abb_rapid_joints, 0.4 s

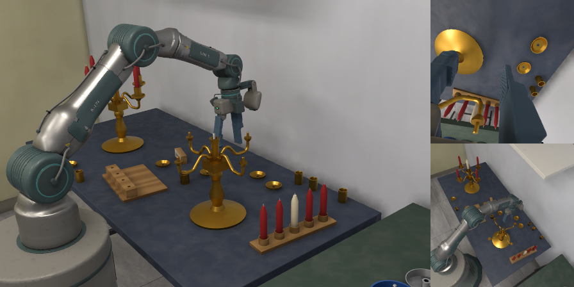R joints -5 45 71 -9 64 103, 702 29 191, 0 -13 -99, 100 -7 1, 70. Torso joints 125. Base. Camera -338 -1149 841, 58 72 -39, 77 -64 -5
MoveAbsJ [-5.3,45.1,71.0,-8.5,64.3,103.0], vmax, fine, tool0;
g_MoveTo 69.8;
Set_torso [125.3];
Set_base [0.0,0.0,0.0];

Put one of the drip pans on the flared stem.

MoveAbsJ [-5.6,56.9,61.0,-20.3,54.2,97.5], vmax, fine, tool0;
Set_base [0.0,-0.2,0.0];
